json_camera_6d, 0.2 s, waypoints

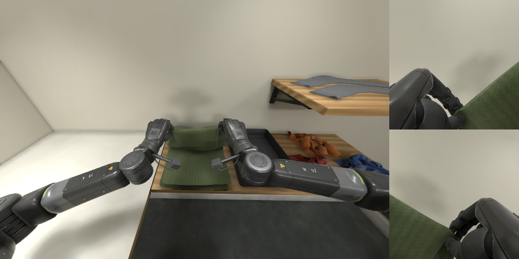R 113 2 542, -15 -1 99, -10 -100 -3, 0, tips 17 44 122, 21 60 126, 4 57 126, -13 51 122, -28 53 109. L -101 1 545, 16 -1 99, -11 99 3, 2, tips 15 -34 124, 21 -50 126, 7 -51 127, -13 -47 122, -28 -49 110. Base. Head 0 26. Camera 488, 0 -82 -57
{"right": {"position": [0.113, 0.002, 0.542], "rotation": [-0.984, 0.099, -0.149, -0.097, -0.995, -0.025], "gripper": 0.000, "thumb": [0.017, 0.044, 0.122], "index": [0.021, 0.060, 0.126], "middle": [0.004, 0.057, 0.126], "ring": [-0.013, 0.051, 0.122], "little": [-0.028, 0.053, 0.109]}, "left": {"position": [-0.101, 0.001, 0.545], "rotation": [0.981, 0.116, -0.156, -0.113, 0.993, 0.028], "gripper": 0.002, "thumb": [0.015, -0.034, 0.124], "index": [0.021, -0.050, 0.126], "middle": [0.007, -0.051, 0.127], "ring": [-0.013, -0.047, 0.122], "little": [-0.028, -0.049, 0.110]}, "base": [0.000, 0.000, 0.000], "head": [0.001, 0.451]}

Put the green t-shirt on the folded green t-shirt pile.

{"right": {"position": [0.113, 0.023, 0.539], "rotation": [-0.984, 0.098, -0.150, -0.097, -0.995, -0.015], "gripper": 0.000, "thumb": [0.018, 0.061, 0.114], "index": [0.020, 0.044, 0.120], "middle": [0.005, 0.049, 0.122], "ring": [-0.013, 0.052, 0.122], "little": [-0.028, 0.054, 0.109]}, "left": {"position": [-0.101, 0.022, 0.541], "rotation": [0.981, 0.115, -0.159, -0.113, 0.993, 0.018], "gripper": 0.000, "thumb": [0.018, -0.059, 0.114], "index": [0.019, -0.034, 0.118], "middle": [0.005, -0.040, 0.121], "ring": [-0.013, -0.047, 0.122], "little": [-0.028, -0.049, 0.110]}, "base": [0.000, 0.000, 0.000], "head": [0.003, 0.453]}
